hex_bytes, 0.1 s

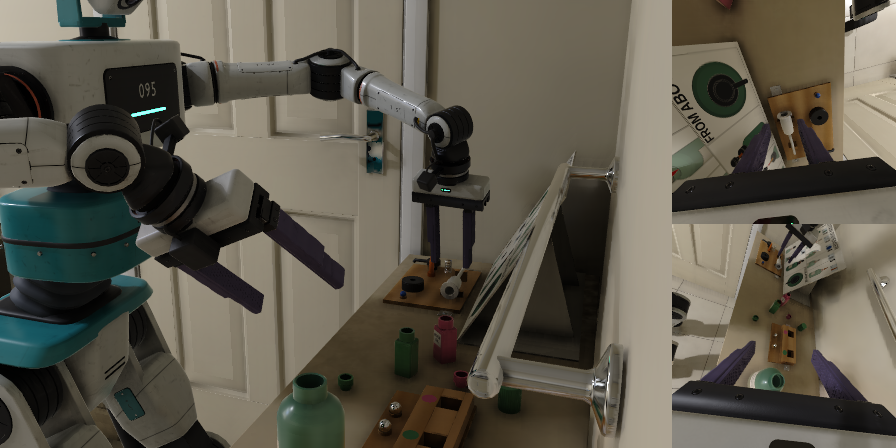R -51 271 688, 58 68 45, 81 -42 -40, 104. L 211 406 1179, 9 97 22, -89 -3 46, 50. Base. Camera 503, 0 28 96, 100 1 0

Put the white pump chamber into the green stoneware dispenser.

7118278187C08B898430080F7FA8537FE7F87AD9C0800800800
